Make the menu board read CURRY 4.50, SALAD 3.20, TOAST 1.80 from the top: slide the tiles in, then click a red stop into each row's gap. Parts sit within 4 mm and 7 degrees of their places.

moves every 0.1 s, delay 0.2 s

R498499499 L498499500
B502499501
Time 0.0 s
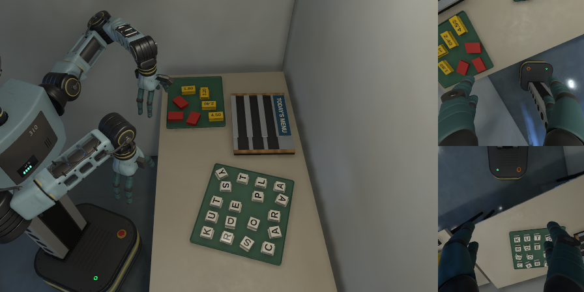C553 R440718382500600500536500593112t519434631i519566631m481566631r481434631e383675332 L442726470500600500464500407112t519566631i519434631m481434631r481566631e395691527

B507498504
R499500499 L499500499 B514496508
B521494512
B528492516
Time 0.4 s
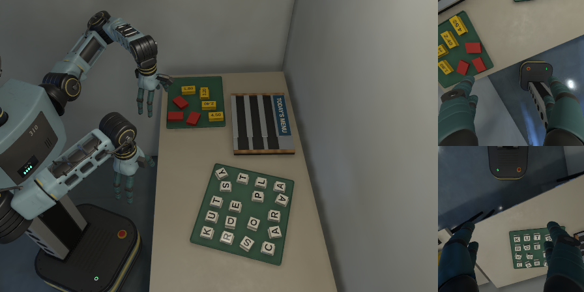C553 R442717382500600500535500594112t519434631i519566631m481566631r481434631e386675331 L443725470500600500465500406112t519566631i519434631m481434631r481566631e396690526

B534490520
B540489524
B546487527
B551486529
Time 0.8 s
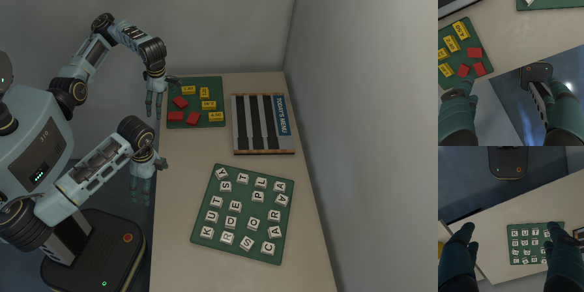C553 R456718380500600500530500596112t519434631i519566631m481566631r481434631e402675326 L452726467500600500470500405112t519566631i519434631m481434631r481566631e402690521

B554485531
B557485533
B560484535
B562483536
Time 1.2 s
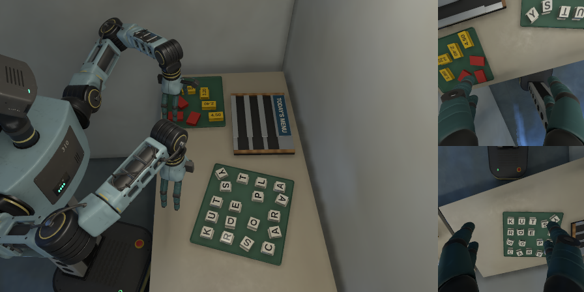C553 R477718378500600500521500598112t519434631i519566631m481566631r481434631e429675320 L466726464500600500479500402112t519566631i519434631m481434631r481566631e411690513

B563483536
B563483536
B562484536
B560484535
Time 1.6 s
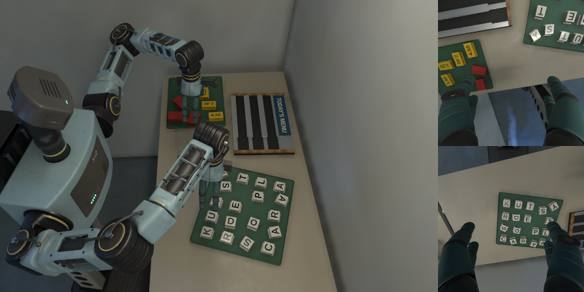C553 R502718378500600500511500599112t519434631i519566631m481566631r481434631e460675315 L482726463500600500489500401112t519566631i519434631m481434631r481566631e422691506

R498499500 B558484533
B554485532
B550486529
B545488526
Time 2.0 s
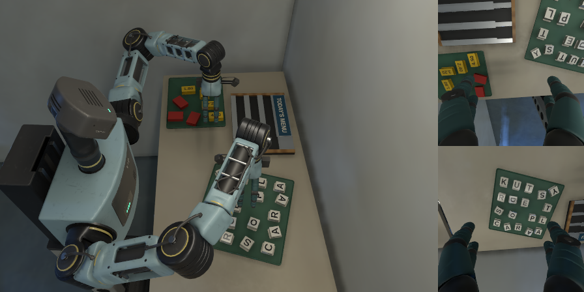C553 R526718381500600500501500600112t519434631i519566631m481566631r481434631e490675314 L498726463500600500499500400112t519566631i519434631m481434631r481566631e433691500

B540489523
B534490520
B527492516
B520494512
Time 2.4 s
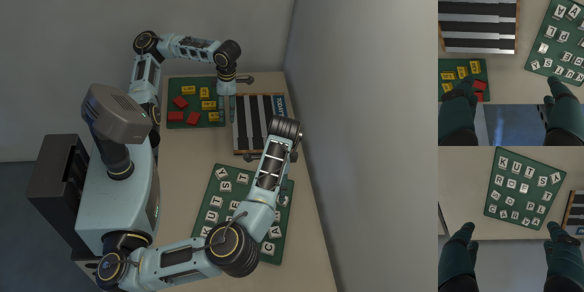C553 R542718384500600500494500600112t519434631i519566631m481566631r481434631e511675315 L508726464500600500506500400112t519566631i519434631m481434631r481566631e442691496

B514496508
hold
hold
hold
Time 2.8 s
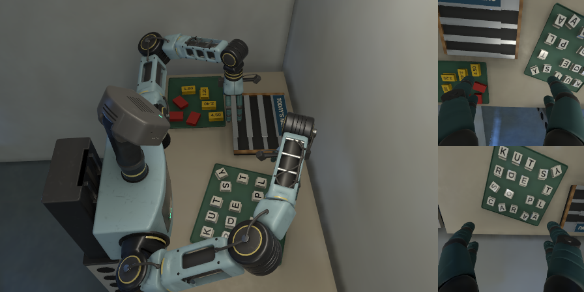C553 R548718385500600500491500600112t519434631i519566631m481566631r481434631e519675315 L512726465500600500508500400112t519566631i519434631m481434631r481566631e445691495

hold
hold
hold
R499500492
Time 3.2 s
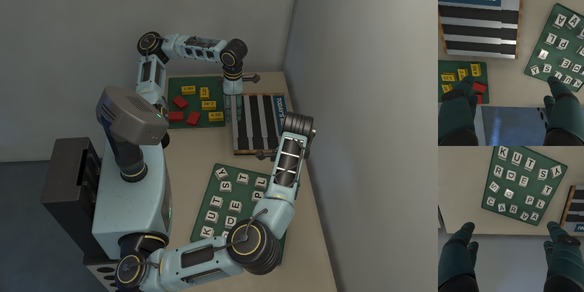C553 R548718385500600500491500600112t519434631i519566631m481566631r481434631e518675315 L512726465500600500508500400112t519566631i519434631m481434631r481566631e445691495

R498499485
R497499473
R497499463
R497500452
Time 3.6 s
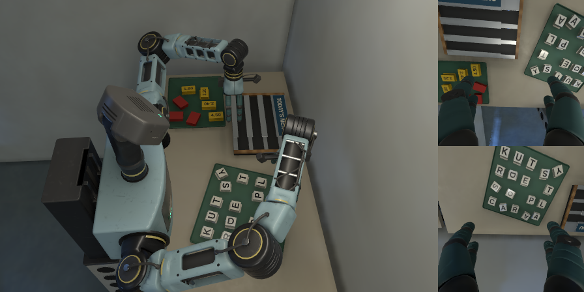C553 R548718381500600500491500600112t519434631i519566631m481566631r481434631e519675311 L512726465500600500508500400112t519566631i519434631m481434631r481566631e445691495

R498500443e493502450
R497500438e489502447
R497499437e485504447
R496499437e483507450
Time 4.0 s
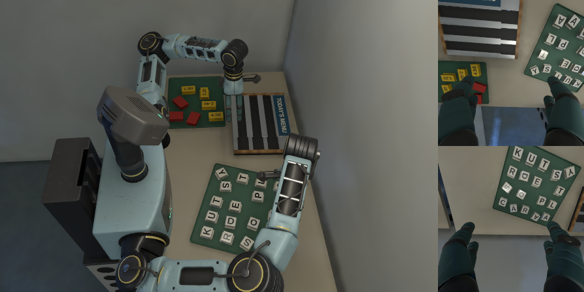C553 R548718364500600500491500600112t519434631i519566631m481566631r481434631e517676294 L512726465500600500508500400112t519566631i519434631m481434631r481566631e445691495

R497500437e481510452
R497500436e478511454
R497500436e476512456
R497500436e474513459
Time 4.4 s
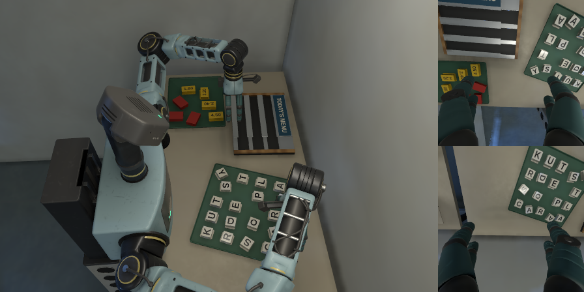C553 R547718340501600501491499600112t519434631i519566631m481566631r481434631e510679277 L512726465500600500508500400112t519566631i519434631m481434631r481566631e445691495

R497499437e473513463
R497500444
R497500452
R498500465
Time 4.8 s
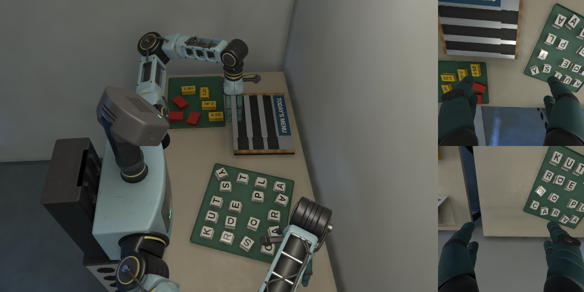C553 R547718322500600501491499600112t519434631i519566631m481566631r481434631e501683263 L512726465500600500508500400112t519566631i519434631m481434631r481566631e445691495

R498500476
R499500486
hold
hold
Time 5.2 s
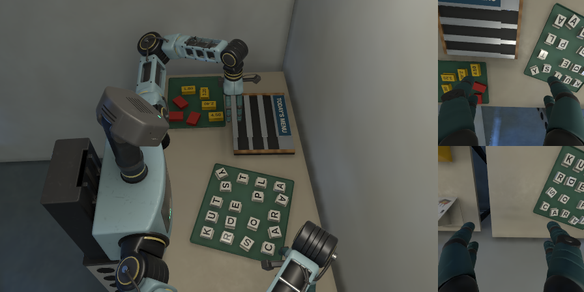C553 R546718312500600500491500600112t519434631i519566631m481566631r481434631e497686258 L512726465500600500508500400112t519566631i519434631m481434631r481566631e445691495

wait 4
R498499500
hold
hold
hold
R499499499
L500501500499499499500
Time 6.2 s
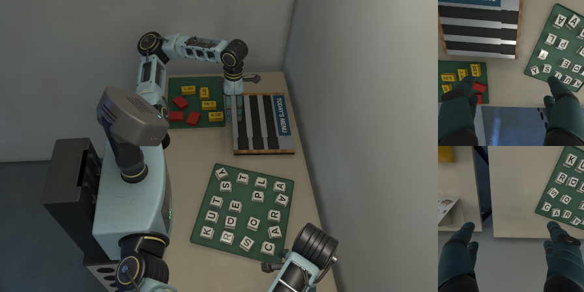C553 R546718312500600500491500600112t519434631i519566631m481566631r481434631e497686258 L512726465500600500508500400112t519566631i519434631m481434631r481566631e445691495

L503506500497497499500
L508512499493495498500e504517503
L514521496489492497500e507527504
L521528490485491496500e510540504
Re501499501 L529535480483490495500e519550502
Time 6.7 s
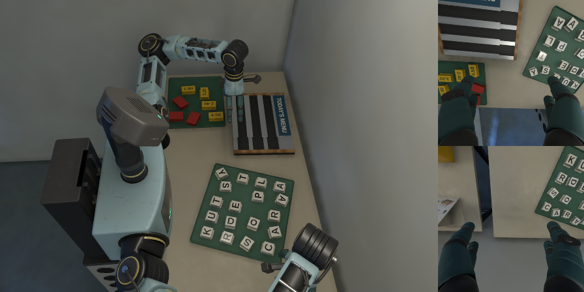C553 R546718312500600500491500600112t519434631i519566631m481566631r481434631e497686258 L514728464501600495512495401112t519566631i519434631m481434631r481566631e446696496

L536540466481491496500e531556497
L544542447481494497500e545558490
L549541425482498497500e556554482
L550536404485503497500e568545472
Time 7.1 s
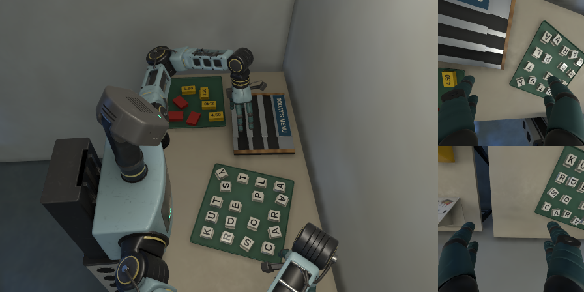C553 R546718312500600500491500600112t519434631i519566631m481566631r481434631e497686258 L524740457507597475522474406112t519566631i519434631m481434631r481566631e455714496

L545528385490507496500e577532461
L535520373496512495500e582516452
L523515368502515492500e581502443
R498500499 L511512372507517489500e576486437
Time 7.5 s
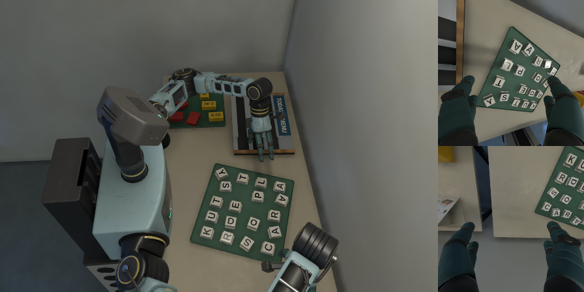C553 R546718312500600500491500600112t519434631i519566631m481566631r481434631e497686258 L541753425507591460519459411112t519566631i519434631m481434631r481566631e480727484

L500512383512517485500e567474433
L493513399515517482500e555464434
L489515419516515480500e542460438
L491516439516514480500e530459444
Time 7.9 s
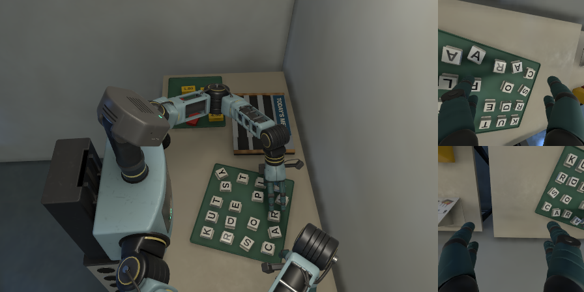C553 R546718311500600500491500600112t519434631i519566631m481566631r481434631e497686258 L546758382510594467496468405112t519566631i519434631m481434631r481566631e505720462

L493515457515512481500e521461449
L497513471513509483500e513468460
L499510482510507486500e508478469
Re500497501 L500505491506504491500e504485481
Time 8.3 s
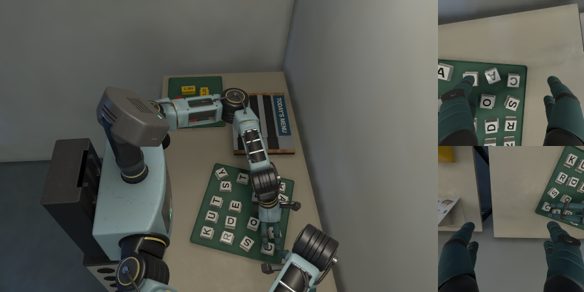C553 R546718311500600500491500600112t519434631i519566631m481566631r481434631e497686258 L544763362527595483476490403112t519566631i519434631m481434631r481566631e514707444

hold
L499501500
hold
hold
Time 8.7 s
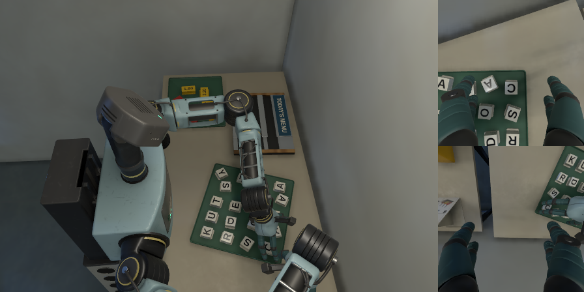C553 R546718311500600500491500600112t519434631i519566631m481566631r481434631e496685258 L545765358536593489471500404112t519566631i519434631m481434631r481566631e515703439

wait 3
L498499501
L498498502
hold
hold
